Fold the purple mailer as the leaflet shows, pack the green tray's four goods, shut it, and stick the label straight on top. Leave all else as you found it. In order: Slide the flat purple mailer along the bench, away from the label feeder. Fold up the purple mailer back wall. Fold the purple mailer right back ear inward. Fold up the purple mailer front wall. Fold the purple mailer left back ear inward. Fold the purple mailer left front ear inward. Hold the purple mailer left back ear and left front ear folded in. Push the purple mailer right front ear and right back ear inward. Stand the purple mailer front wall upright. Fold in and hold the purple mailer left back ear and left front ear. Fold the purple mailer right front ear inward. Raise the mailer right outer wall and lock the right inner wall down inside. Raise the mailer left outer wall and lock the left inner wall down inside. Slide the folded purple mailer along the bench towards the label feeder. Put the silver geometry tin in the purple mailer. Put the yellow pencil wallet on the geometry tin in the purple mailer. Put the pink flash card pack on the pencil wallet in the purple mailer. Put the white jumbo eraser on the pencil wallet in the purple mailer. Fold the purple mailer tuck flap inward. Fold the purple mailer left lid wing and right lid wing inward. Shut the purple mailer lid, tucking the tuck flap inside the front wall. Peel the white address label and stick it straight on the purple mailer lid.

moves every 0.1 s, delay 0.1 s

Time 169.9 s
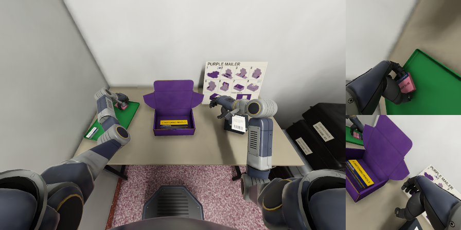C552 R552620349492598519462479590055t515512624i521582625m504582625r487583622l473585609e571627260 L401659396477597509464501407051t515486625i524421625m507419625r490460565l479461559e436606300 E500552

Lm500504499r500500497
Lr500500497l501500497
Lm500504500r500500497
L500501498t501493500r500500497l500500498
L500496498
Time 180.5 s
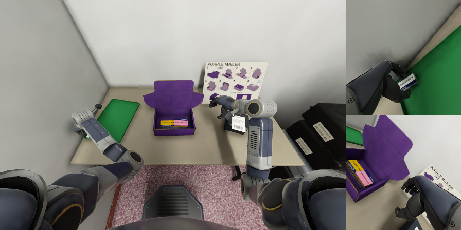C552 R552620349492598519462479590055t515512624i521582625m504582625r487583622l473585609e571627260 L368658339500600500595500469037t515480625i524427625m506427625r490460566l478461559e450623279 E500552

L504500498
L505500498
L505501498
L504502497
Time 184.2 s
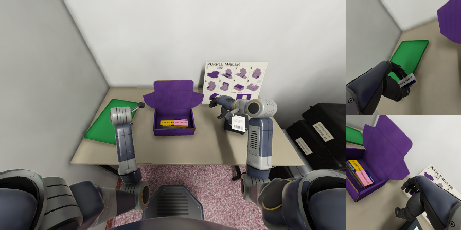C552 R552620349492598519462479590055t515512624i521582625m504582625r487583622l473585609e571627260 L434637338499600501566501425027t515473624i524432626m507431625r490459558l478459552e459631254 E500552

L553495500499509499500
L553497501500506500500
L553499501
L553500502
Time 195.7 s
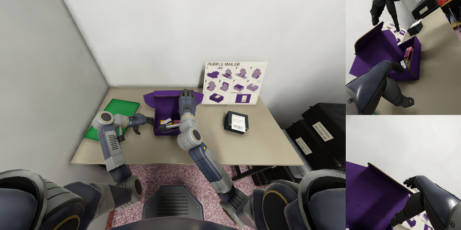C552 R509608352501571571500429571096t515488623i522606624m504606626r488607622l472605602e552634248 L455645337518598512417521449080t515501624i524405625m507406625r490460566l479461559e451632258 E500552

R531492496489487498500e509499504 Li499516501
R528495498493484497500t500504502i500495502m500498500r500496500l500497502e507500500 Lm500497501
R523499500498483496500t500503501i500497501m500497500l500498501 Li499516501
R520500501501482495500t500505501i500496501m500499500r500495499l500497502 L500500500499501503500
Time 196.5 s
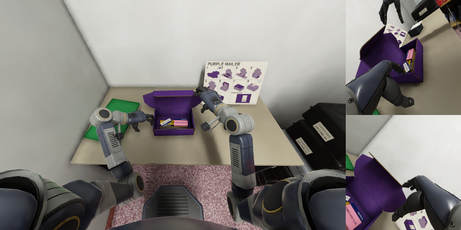C552 R530606352481579558459440569086t515497625i521596627m504600625r488599621l473598605e560632249 L455637338518597518415525454075t515501624i523420626m507403626r490460566l479461559e453630261 E500552

R520500500503482496500m500495500l500498501 L496487503517504497500i501488499
R516501501505483496500i500499498m500495500r500496500l500497502 L495490503517504496500m500502500
R511503503508485496500t499501499i500500499l499500500 L495491504517504496500
R506506504512488496500t500503499i500499500l500498501 L496491504517504496500i500499500
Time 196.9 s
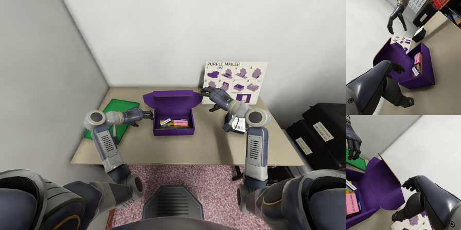C552 R538606353471577557439439552082t515497625i521594625m504594625r488594621l473595607e568630252 L454631341524588541414539467080t515501624i524407626m506405625r490460566l479461559e451632258 E500552

R501507504515491497500 L496492503517504496500
R499508503516493497500t500504500i500497500m500498500l500499501 L496492503517504496500
R498508504517493497500t500501500i501500500m499500500 L496492505517504496500
R498509505517493498500i500501500 L497493506517504496500
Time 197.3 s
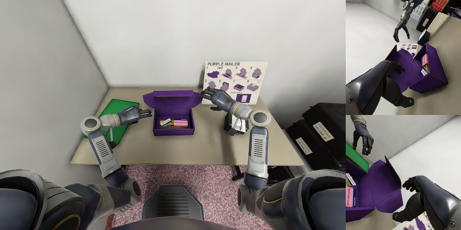C552 R539609355466565568431434529076t515501624i521591625m504592625r488593621l473594607e565631250 L453626344532573560415550484080t515501624i524406626m506406625r490460566l479461559e450632255 E500552

R498509505517493498500m500501500 L498493508517504496500
R498509505517493498500r500501500 L499494509517504497500
R498509505517493497500 L500494510517504497500
R498509505517493497500e507498505 L500495512517504496500
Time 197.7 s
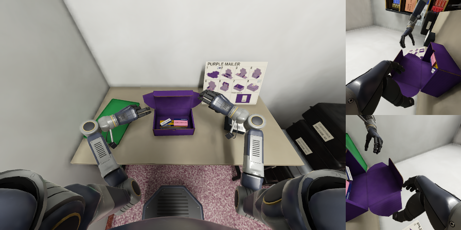C552 R538613358460547579427431504077t515501624i521593626m504593625r488593621l473593608e564631250 L452623348539554574417556503080t515501624i524406626m506406625r490460566l479461559e450632256 E500552

R498509505517493497500 L501496514517504496500
R499509505517493498500t500499500i500501500 L503496516517504496500e506494519
R498508505517493498500 L503497516517504496500
R498509506517493497500 L503497516517504497500
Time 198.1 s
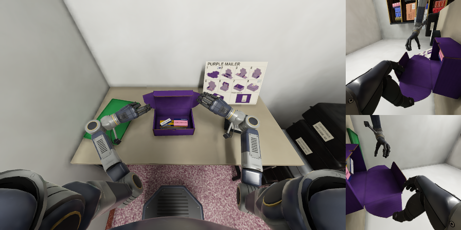C552 R537616361452527584426436479078t515500624i521593626m504593625r488594621l473593608e567630254 L453620355547531583422558523080t515501624i524406626m506406625r490460566l479461559e452630264 E500552

R498509506517493497500 L502497517517504497500
R499506504513495498500 L502497513513503497500
R499502502506498499500 L501498505
hold
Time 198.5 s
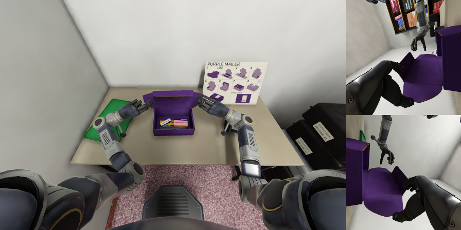C552 R536619363446511583427445460079t515500624i521594626m504593625r488594621l473593608e569628259 L454619362552511585426555539080t515501624i524406626m506406625r490460566l479461559e451627271 E500552

hold
R500499498500500500500
R500500499
hold
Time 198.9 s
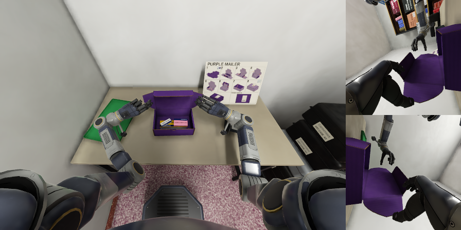C552 R536618363446511583427445459079t515500624i521594626m504593625r488594621l473593608e570628260 L454618362552511585426555539080t515501624i524406626m506406625r490460566l479461559e452627271 E500552

L500500500
hold
hold
hold
R499499509497499500500t500501500 L499499508498500500500t500499500m500501500
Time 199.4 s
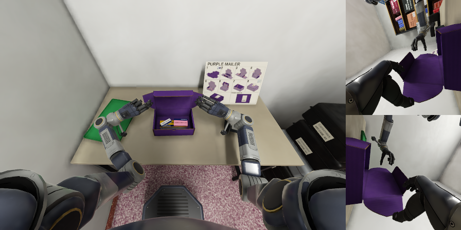C552 R536619363446511583427445460079t515500624i521594626m504593625r488594621l473593608e570628259 L455619362552511585426555539080t515501624i524406626m506406625r490460566l479461559e451627271 E500552

R498498520494499500500 L498498517495499500500
R498498524493499500500 L498499521493499500500
R498499522494499500500t500504500i500497500m500496500r500496500l500498501 L498499520493500500500t500496500i500503500m500504500
R497499515497498504500i500499500m500499500 L500499513497502496500i500504500
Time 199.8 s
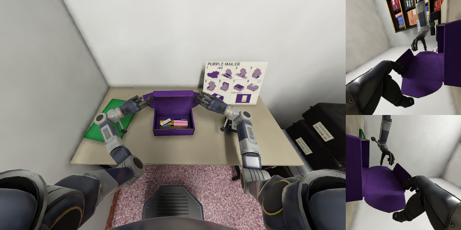C552 R535619371444518581427442463078t515501624i521593626m504593625r488594621l473593608e573624268 L454619369552518584426558534078t515500624i524406626m506407625r490460566l479461559e450624278 E500552

R495499507499496508500t500509500i500496500m500498500r500494500l500496501 L503499507500504492500t500494500i500504500m500505500
R494500503501495509500t500505500i500496500m500495500r499495500l500496501 L504499504501504491500t500494500i500504500m500505500
R495500503501497509500t500505500i500496500r499495500l500496500 L505500503500503491500t500494500i500504500m500505500
R495500499496504506500i500496500m500495500e496505493 L505500499496496493500i500504500m500504500
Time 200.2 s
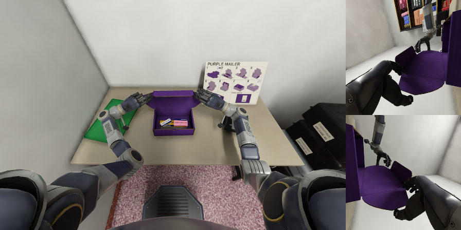C552 R533618375438512577437434460065t515508624i521589625m504588625r487587621l473588609e572621274 L456618373558513581434566537065t515493624i524412626m506413625r490460566l479461559e449621282 E500552

R495499494492512502500i500496500m500496500 L504499494492488497500t500499500i499500500m500501500
R495498489490515500500i501500500m500499500r500497500l499498500 L505498490490485499500t501495500i500501500m500502499r500500499
R495498489489516500500t501506500i500499500 L505497489490484500500t502490500i500503500m500504499r500500497l500500498
R495498491488515500500t502510500i500498500m500498500 L504498491489484499500t502487500i500505500m500505499
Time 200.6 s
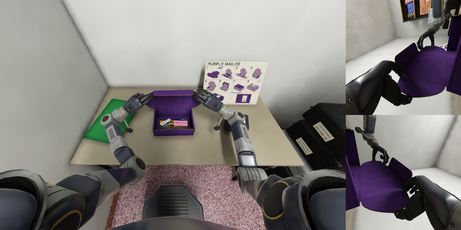C552 R532619374451520585434428479063t514509624i521586626m504586625r487583621l473585609e567629261 L457618371544520587433572517061t514491624i524414626m506416625r490460565l479461559e456628268 E500552

R495497493488514501500t501508500i500498500m500498500 L504497493489485498500l501500498
R497495495488512506500t501501500i500501500m500499500r500501500 L503495495489488494500t502494500i500501500m500502500
R499494497488510510500t500497500i500501500r500501500 L501493497489490489500t502502500i500498500m500498501r500500502l500500501
R500494499488509512500t500496500i500503500m500501500r500502500l500502500 L500493499489491487500t501510500i500493500m500493501l500500502
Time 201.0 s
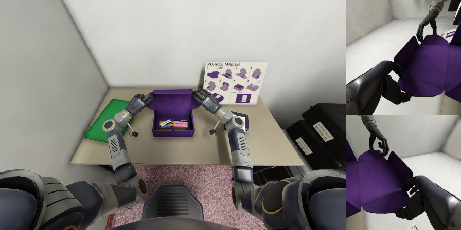C552 R531618371467534588437423505060t514511624i521585626m504586625r487583621l472584609e560632251 L458618369528534590436577492052t514485624i524418626m507418625r490460563l479461557e455632254 E500552

R499494499488509512500t500496500i500504500m500503500r500503500l500503500 L499494499488491487500t501510500m499493500e498503484
R498495498487509510500i500503500m500502500r500503500l500503500 L501495498487491489500t502507500r500500501l500500501e497503485
R498496497486509508500t502502500i499500500m500499500r500501500l501500500 L502496497486491491500t502501500i500501500m500501500
R497496496484508507500r500499500l500499500 L503497497485492493500t502498500i500499500m500501500
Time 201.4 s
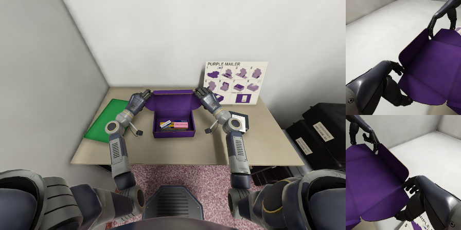C552 R531616371472546584451417528068t512505624i522587626m504588625r487586621l472588609e557633248 L458616369524546586453583469071t514497624i524412626m506411625r490460565l479461559e453633247 E500552

R497497496483507506500t503504500i499498500m500497500r501500500l500501500 L504498497484493494500t502492500i499502500m500503500
R496498497483507506500t503506501m500499500r500497500l500500501 L504498497484492493500t502490501i499503500m500503500r500499498l500500498
R496498497484508508500t503509500i499496500m500499500l500497500 L504498497484492491500t502491500i499505500m500503500r500500497
R496498497485508510500t502509500i499495500m500499500r500499500l500498500 L504498496485493489500t502493500i499506500m500503500l501500497
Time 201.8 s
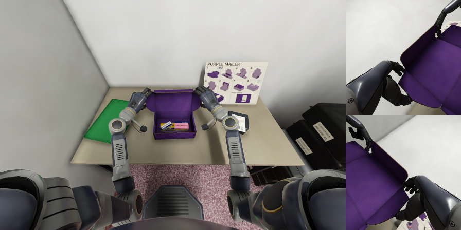C552 R529616370475563574463423552064t513508624i521587626m504586625r487584621l472588610e557633248 L459616368520562576466577446064t514492624i524410625m506415625r490460564l479461558e454633247 E500552

R496498496485508512500r500498500l500497499 L504498496486493487500t502493500r500500497
R497499497486508513500t502506500m500498500r500498500l500498500 L503499498487492486500t502494500i499507500m500502500l500499498e517495505
R498499498488507514500 L503499499489493486500t502494500i499508500m500502500
R498499499489507515500i499494500 L503498499490493485500t502494500m500502500r499499498l500499499
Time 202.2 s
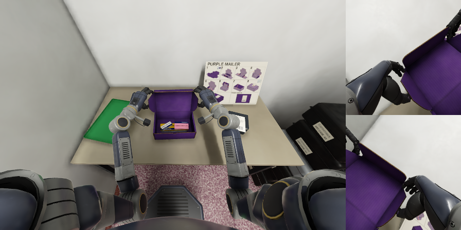C552 R528616369470571563483431570058t512514624i522588625m504584625r487581621l473583609e557633250 L461616367526571565487569429059t513488624i525411625m506417625r490460561l479460555e460631249 E500552

R498499500489507516500 L502498499490493484500
R498498500490507516500 L502498500491493484500t503494500i498508500m500502500e522493507
R497498500490507516500 L503498500492493484500t503494500i499507500m500504500
R497498500490508516500 L504497500492493484500t503494499i500506500m500505499r500499499l500500499
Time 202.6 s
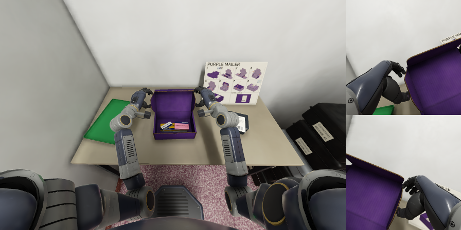C552 R526615369459572556505440580056t512514624i522586625m504584625r487581621l473583609e556633252 L462615366537572559510560420048t513482624i523419625m506420625r490459560l479460555e468629251 E500552

R497499500490507516500 L504497500491493484500t502494499i500505500m500505499r500499498l500499498
R497499500490507516500t503504500i499493500m500497500r500496500l500496500 L503496500492493483500t502492499i500506500m500506499r500499498
R497500500491506515500t503505500i499492500m500496500 L503497500493494485500t503492499i500506499m500506499r500499498l500499498
R497500499494504509500t503506500i499492500m500496500r500496500l500496500 L502499500495496491500t503493499i500505499m500505499r500499498
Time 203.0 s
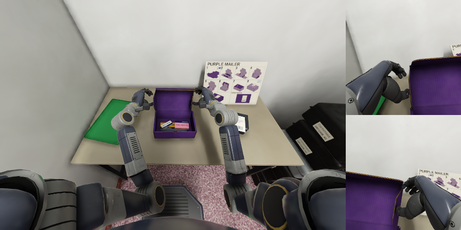C552 R525614369449569551526456586049t513518624i521582625m504582625r487579621l473580609e555632254 L464614367548568554531545416033t513474623i523426625m506427624r490458558l478459553e476625254 E500552

Rt503508499i500494499m500495499r500496500l500496500 Lt502507501i501499500m500499501r500502508l501502507
Rt502508499i500493499m500495499 Lt502511502
Rt502508499i500494500m500495500 Lt502512503
Rt502506499i500495500m500496500 Lt502509502
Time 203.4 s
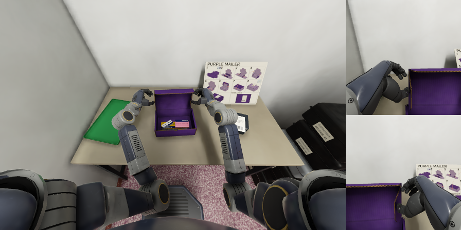C552 R524614369446568550531460587033t514526623i521573625m504576624r487575621l473576609e555632255 L464614367551568553535540416035t514477624i524427625m506427625r490460565l479461559e477624254 E500552

Ri500496500m500496500 Lt503507501r500500501
Rt501499501i500498500
Rt501496501m500499500 Lt503503500
Rt501495501i500501500
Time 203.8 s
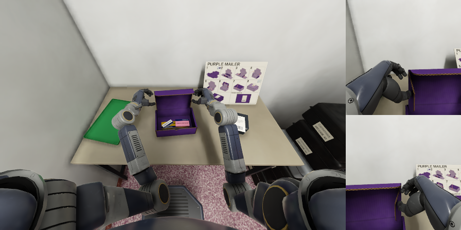C552 R524614369446568550531460587026t515530623i521569625m504571625r487574621l473576609e555632255 L464614367551568553535540416041t515483625i524427625m506427625r490460566l479461559e477624254 E500552

Rt501495501 Li500499500m500498500
R499499503500499500500t501494501i500504501m500502501r500501500l500501500 L500498501t502511499i500490500m500490500
R501497508501497499500t501489501i501509501m500508501r500506501l500504500 L501496505500501501500t502515499i500488501m500488501
R502495511501496498500t501484501i501514501m500512501r500510500l500511500 L502495507t503515498m500491500
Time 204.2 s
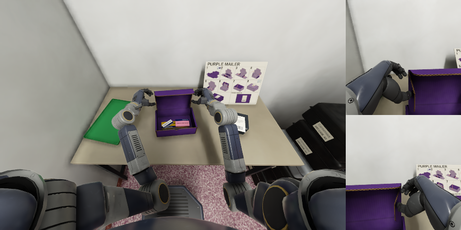C552 R524614370446568550529460587033t514524624i520572625m504573625r487575621l473576609e557632257 L464614367551568553535540415052t515488624i524421625m506421625r490460566l479461559e478623256 E500552

R502495512501496498500t501486501i500512500m500511500r500510500l500509500 L503495508501501501500t503510499
R502495511501496498500t501488500i500508499 L503494508501501502500
R502495511501495498500t501492500l500503500e513493515 L502494507501501502500t503501500
R499495508501493496500i500501500e514493515 L503495505501504504500t503498500
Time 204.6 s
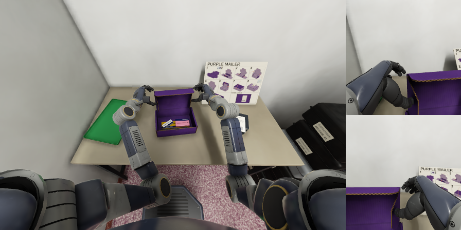C552 R525612375445569547522458588063t514508624i521586625m504585625r487586622l473587609e561629263 L465612371550569553532542415071t515501623i524415626m506415625r490460566l479461559e479621260 E500552

R496496503501490492500 L504497503500509508500t503496501i500500499
R493497500502488489500t502499500 L505497501500512511500t502495501
R493498499502487488500t502500500 L505497500501513512500t502494501
R493498498502487488500t502501500 L506498500501513511500t501494501
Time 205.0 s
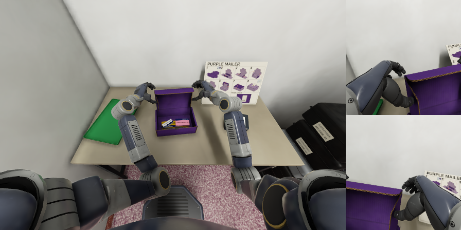C552 R524611377447575540503455589066t514505624i521586626m504585625r487586622l473589609e566626269 L467611372547575546514545412068t516498624i524415625m506415625r490460566l479461559e476621266 E500552

R493499498502487489500t502499500m500499500r500499500l500501500 L506499499500513511500i500502500m500501500
R494501494504488490500t501504500i500497500m500497500r500497500l500497500 L506501495503512511500t500494500m500503500
R495504487509490491500t501505500i500496500l500497500 L505504488508510510500t499495500i500503500e492509490
R497506481513491494500t500505500i500496500m500497500r500497500l499499499 L504507482512509508500t499495500i500503500m500503500e487515477
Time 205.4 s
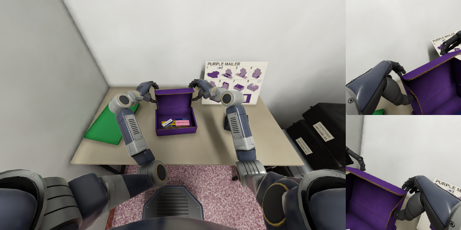C552 R522611375453582534478452585062t515507624i521584626m504584625r487584622l473585610e569624270 L470611371542582540489549413061t516492624i524416625m506416625r490460566l479461559e473622267 E500552

R498507478514491496500t500501500i500499500m500499500r500495500l499499499 L503508479514509505500
R499509477514492499500t501505500i500498500m500499500r500495500l499497498 L502509477514508502500t501493500i499504500m500503500r500500498l500500499
R499510476514492502500t501510500i500495500m500498500 L502509476515507499500t501489499i499506500m500505499r500500497l500500497
R500510475514492504500t501511500i500494500 L501510475514508497500t501489499r500500497
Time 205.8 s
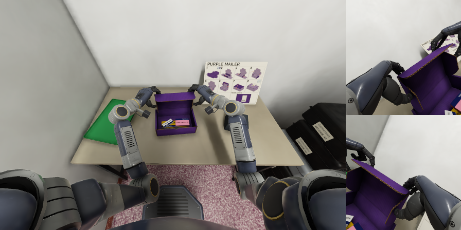C552 R521614366452575545466437570057t515511624i521584625m504582625r487579622l473579611e564630257 L471614363542575551475564427055t515489624i523418625m506420625r490460565l479461559e462630253 E500552

R500511475512492504500t501511499i500492499m500496499r500499500 L501511475512508497500t501489499i500508500m500505499
R500512477511491503500t501509499i501492499m500496499r500496500l500497500 L500512477511509498500t501492500i500507500m500502500r500500499l501500499
R501513480510489501500t501505500i501494500r500495500l500496500 L499514479511511500500t501497500i500504500m500499501r500500501l501500501
R503512484508488498500t500501500i500499500m500500501r500499500l500499500 L497513483508511502500t501504500i500498500m500494501r500500502l500500502
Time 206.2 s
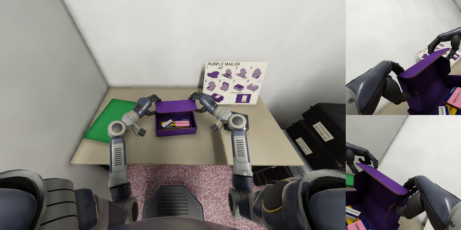C552 R522619357442564551462424552046t515517624i520580625m504577625r487576622l473578609e557633247 L472618353551564558468576444045t514483624i523420625m506424624r490460563l479461556e445634239 E500552

R504511487504488495500t500499500i500501500r500502500 L497511487503511505500t501502500i500501500m500497501
R503508489499490492500t500499500i500502500m500503500r500504500l500503500 L498507490498510508500t501508500i500496500m500494500r500500502l500500502
R503504491494492488500t501501500i500499500m500501500r500501500l500501500 L500504491493508511500t502504500i501500500m500499500r500500502
R502502492491494486500t501500500i500501500m500502500r500502500l500502500 L499502491490506513500t502510500i501494500m500494500
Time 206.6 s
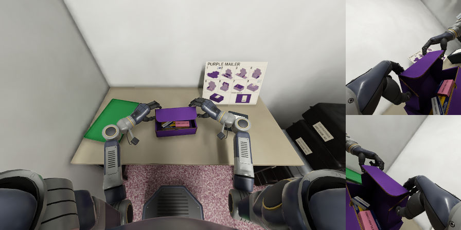C552 R523623351440567544448426542050t513515624i520582625m504579625r487577622l473579609e560632249 L471623347553567551453574452055t514488624i523417625m506418625r490460565l479461559e450633243 E500552

R502501493491494485500m500501500r500501500e523493515 L498502492489505514500t501502500i500498500m500499500
R502502493491494485500t502490500i500509500m500509500r500512500l500510500e524491517 L498502492489506514500t500504500i500493500m500494500
R502502493491495485500t502489500i500509500r500511500l500511500e522490518 L498502492489506513500
R501501494493496489500t501492500i501508500 L499501494491504510500i500496500
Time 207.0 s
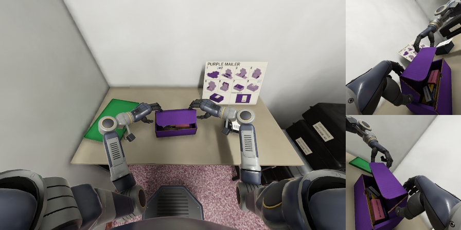C552 R525624348454584529429446545061t515510625i520588625m504585625r487585622l473586609e569629256 L470624344542584535436555446066t515493624i523411625m506414625r490460566l479461559e458631255 E500552

R500500497497498495500 Li501498500
Ri501500500 L500500498i501500500
hold
Ri500498501 Li501501500
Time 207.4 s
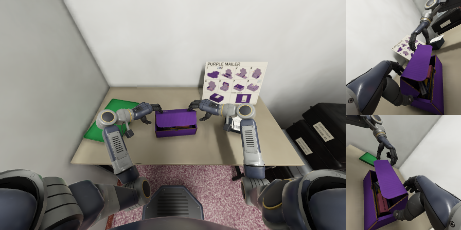C552 R525625347460588524424453546071t515505624i521593625m504588625r487589622l473591609e571628258 L470625343537588530431547445070t515495624i523409625m506412625r490460566l479461559e460630257 E500552

Li501502500
Ri500498500
R500499498 Li501503500
Ri501498500
Li501503500
hold
